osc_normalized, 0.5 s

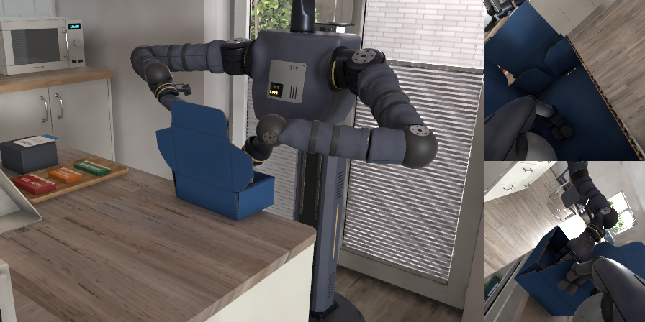R 409 -124 982, 30 22 -93, -3 98 22, 51, tips 15 14 124, 24 79 125, 6 80 126, -10 40 66, -22 39 59. L 449 91 887, 6 2 -100, -10 100 2, 30, tips 15 -23 124, 22 -66 124, 6 -71 125, -10 -40 65, -22 -39 59. Base. Camera 1328 833 1379, -73 -60 -32, -64 77 2

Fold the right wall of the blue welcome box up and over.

[0.004, 0.298, -0.045, 0.031, 0.070, 0.013, -0.05, 0.000, 0.000, 0.000, 0.000, 0.000, 0.000, 0.000, 0.000, 0.000, 0.000, 0.000, 0.000, 0.000, 0.000, 0.000, 0.000, 0.000, 0.000, 0.000, 0.000, 0.000, 0.34, 0.000, 0.000, 0.000, 0.000, 0.000, 0.000, 0.000, 0.000, 0.000, 0.000, 0.000, 0.000, 0.000, 0.000, 0.000, 0.000, 0.000, 0.000]
